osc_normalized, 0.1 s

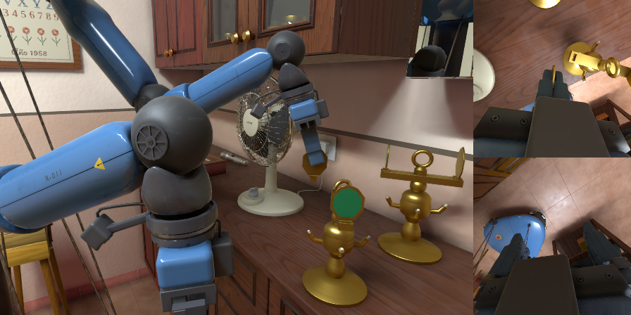R 384 -355 114, 8 -7 -99, 3 -100 7, 94. L 631 -34 229, 32 -7 -95, -23 -97 -1, 6. Base. Camera 392 -633 389, 12 96 -25, 99 -12 0

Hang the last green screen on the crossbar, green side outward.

[0.000, 0.000, 0.000, 0.000, 0.000, 0.000, -1.00, 0.037, -0.064, 0.018, -0.010, -0.002, -0.048, 1.00, 0.000, 0.000, 0.000]
